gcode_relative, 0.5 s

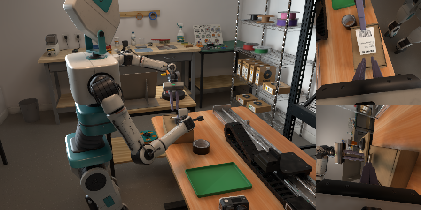R 508 33 143, 27 91 -31, -9 -30 -95, 0. L 546 167 140, -12 -41 -91, -96 29 0, 20. Base. Camera -122 -1246 825, 33 86 -39, 93 -38 -3

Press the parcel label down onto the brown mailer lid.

T1 G91 G1 X0.0 Y-0.4 Z-35.3 A0.0 B0.0 C0.0 S0.0
T2 G91 G1 X-9.0 Y-29.5 Z-26.8
